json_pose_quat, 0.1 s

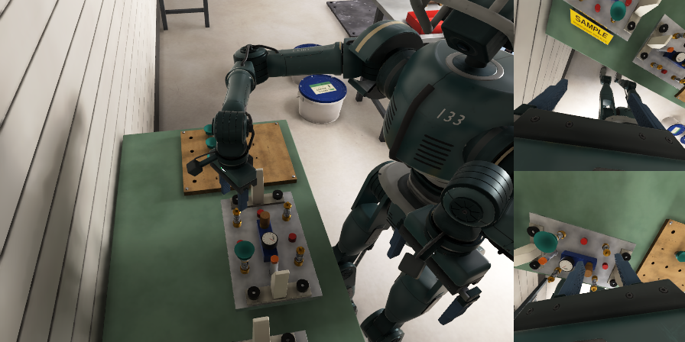R 470 -133 208, 0 0 -100, 26 -97 0, 55. L 315 259 353, 0 0 -100, 0 -100 0, 110. Base. Camera 675 425 902, -30 -63 -72, -91 41 2
{"right": {"position": [0.470, -0.133, 0.208], "rotation": [0.000, -0.992, -0.129, 0.001], "gripper": 0.055}, "left": {"position": [0.315, 0.259, 0.353], "rotation": [0.001, 1.000, 0.001, 0.000], "gripper": 0.110}, "base": [0.000, 0.000, 0.000]}

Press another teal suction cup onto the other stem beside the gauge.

{"right": {"position": [0.462, -0.182, 0.191], "rotation": [0.000, -0.992, -0.129, 0.003]}}
